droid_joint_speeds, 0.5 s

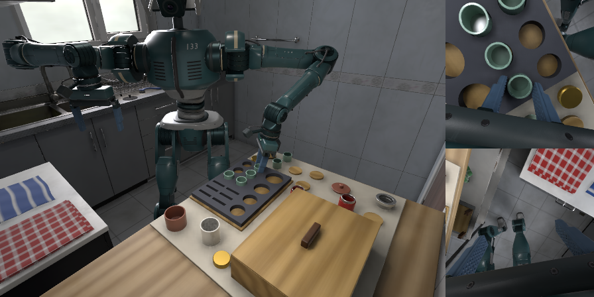R joints 104 55 -95 124 -79 91 -111, 367 -200 245, 0 0 -100, -1 -100 0, 110. L joints 79 87 -113 130 -106 56 -39, 279 303 45, 2 -20 -98, -100 -10 0, 42. Torso joints 421. Base. Camera 1031 210 534, -87 -5 -48, -4 100 -3

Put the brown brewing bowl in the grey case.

[0.00, 0.00, 0.00, -0.01, 0.00, 0.00, 0.00, 0.00, 0.16, -0.20, 0.21, -0.01, 0.22, 0.29, 0.05, 0.57, 0.000, 0.000, 0.000, 0.000]
